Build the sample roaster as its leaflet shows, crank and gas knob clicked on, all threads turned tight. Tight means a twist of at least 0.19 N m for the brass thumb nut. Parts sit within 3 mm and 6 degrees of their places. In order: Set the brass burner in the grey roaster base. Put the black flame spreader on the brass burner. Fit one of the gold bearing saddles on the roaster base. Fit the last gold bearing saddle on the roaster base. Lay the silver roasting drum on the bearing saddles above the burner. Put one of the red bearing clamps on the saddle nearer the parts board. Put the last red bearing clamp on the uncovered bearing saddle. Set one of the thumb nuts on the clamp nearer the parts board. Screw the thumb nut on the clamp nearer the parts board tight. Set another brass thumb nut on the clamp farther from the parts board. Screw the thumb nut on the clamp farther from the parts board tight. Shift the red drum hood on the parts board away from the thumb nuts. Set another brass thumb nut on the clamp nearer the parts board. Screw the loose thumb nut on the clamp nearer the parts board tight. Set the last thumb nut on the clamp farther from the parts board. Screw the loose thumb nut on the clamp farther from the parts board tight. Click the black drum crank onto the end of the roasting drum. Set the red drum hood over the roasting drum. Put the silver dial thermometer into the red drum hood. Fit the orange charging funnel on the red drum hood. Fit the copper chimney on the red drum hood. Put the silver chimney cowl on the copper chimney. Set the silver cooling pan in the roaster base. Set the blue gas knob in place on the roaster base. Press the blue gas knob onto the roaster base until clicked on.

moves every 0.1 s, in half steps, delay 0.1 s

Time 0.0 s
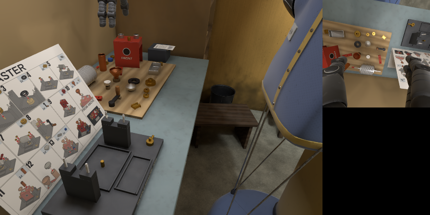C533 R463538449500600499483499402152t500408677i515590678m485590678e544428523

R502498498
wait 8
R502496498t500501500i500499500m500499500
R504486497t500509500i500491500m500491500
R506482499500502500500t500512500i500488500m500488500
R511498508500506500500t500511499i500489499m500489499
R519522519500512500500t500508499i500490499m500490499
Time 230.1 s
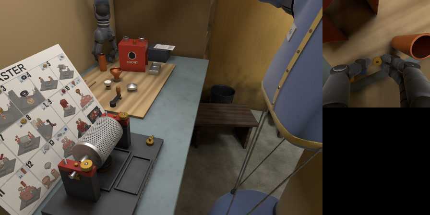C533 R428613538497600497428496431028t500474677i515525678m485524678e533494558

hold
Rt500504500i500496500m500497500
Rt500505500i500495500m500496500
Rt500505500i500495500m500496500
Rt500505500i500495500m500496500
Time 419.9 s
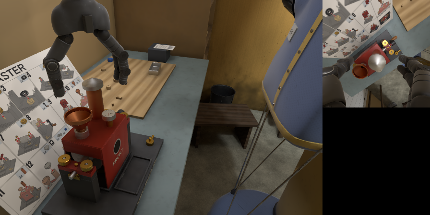C533 R461558364500600499584501554122t500427677i515571678m485572678e508445461

R504470497
R504456497
R503452508500498500500
R508458527500496500500
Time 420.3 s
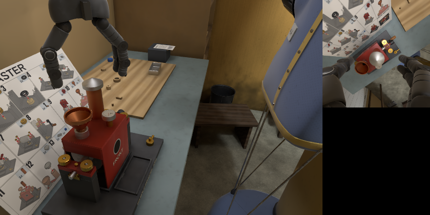C533 R461551364500600499584501555122t500427677i515571678m485572678e510442462

R514476551500492500500
R517502576500488500500
R522522594502486498500
R523530598502484498500e513504585
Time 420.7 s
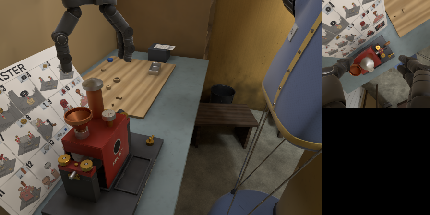C533 R464549378499600499580501560122t500427677i515571678m485572678e513438472

R522532596500484500500e517506586
R524532595500484500500e519510586
R524532595502484500500
R524530595502484500500
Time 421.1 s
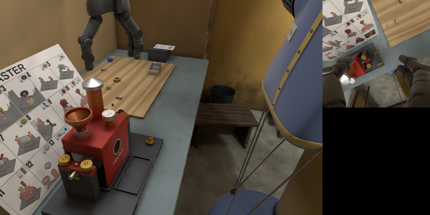C533 R469556399499600499572501570122t500427677i515571678m485572678e517439492

R524532595502484498500
R522532596502486498500
R522532596502486500500e530514578
R524530594500484500500e536512578
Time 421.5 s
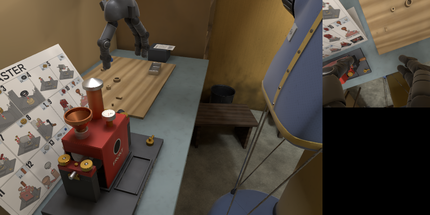C533 R474565424500600499562501578122t500427677i515571678m485572678e525443515

R524530594500484500500
R522530596502484500500
R522532596502484500500
R522532596502486500500e543522572
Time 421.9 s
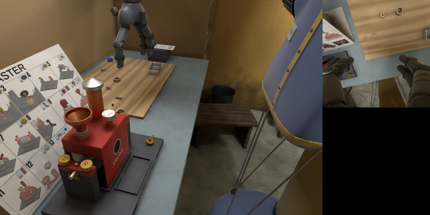C533 R478571442499600499553501585122t500427677i515571678m485572678e531446528

R524530595502486500500e547520570
R524530594502484500500e547524570
R522530594502484500500e549528570
R522532596502484500500e550530567
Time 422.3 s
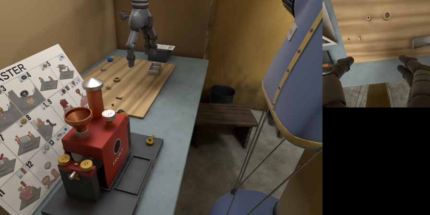C533 R482579464499600499543501590122t500427677i515571678m485572678e541451544

R524532595502486500500e555532569
R522530594500486500500e553546569
R522530594502484500500e554568579
R522532596502484500500e557564572
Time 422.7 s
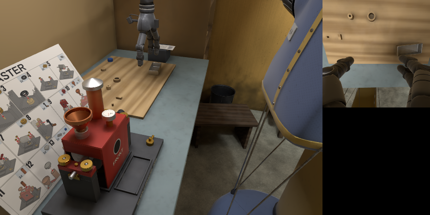C533 R487586485500600499532501595122t500427677i515571678m485572678e553458559

R522532596502484500500e561548560
R522530594502486500500e562538551
R523530588502486500500e559536546
R520530578502488500500e550534539
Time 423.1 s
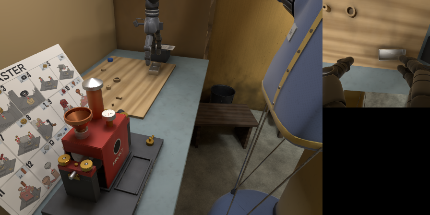C533 R492594507500600499521501598122t500427677i515571678m485572678e567470573

R515530562502490502500e539532531
R510530543502492502500e525526521
R508528525e512526514
R506526511502498500500e504530512
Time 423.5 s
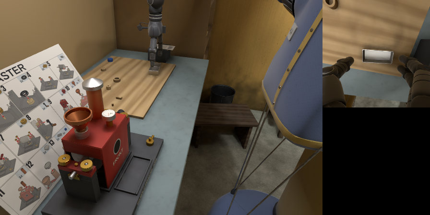C533 R494601519499600500514501599122t500427677i515571678m485572678e576476579

R503518504e499528508
R502508498
hold
hold
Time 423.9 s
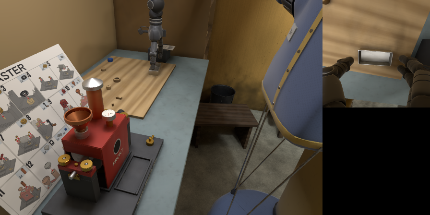C533 R495605521500600500513500599122t500427677i515571678m485572678e576480581

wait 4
R499496496
hold
hold
hold
